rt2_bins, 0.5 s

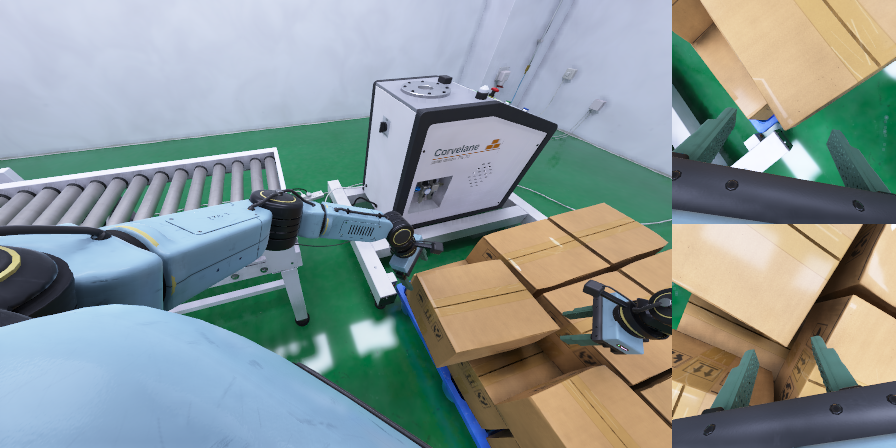R 548 -373 474, 16 21 -96, 98 -10 14, 57. L 538 1 458, 19 -44 -88, -96 10 -26, 98. Head 29 46. Camera 92 39 1051, 61 33 -72, 48 -88 0

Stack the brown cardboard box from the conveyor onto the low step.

0 128 127 181 128 128 130 123 128 142 178 128 128 128 28 128 128
